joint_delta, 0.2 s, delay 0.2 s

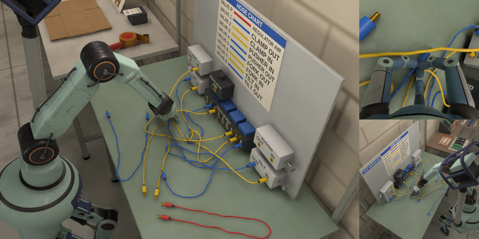R joints -26 29 111 75 28 -64, 410 361 12, 8 62 -78, 91 26 31, 2, tips 0 -10 132, 6 3 129, -7 6 133. Torso joints 221. Base. Camera 447 -811 1105, 1 72 -70, 100 -2 0

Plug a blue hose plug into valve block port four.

R529489532644560347498t500505498i497499499m507494494 B500500500
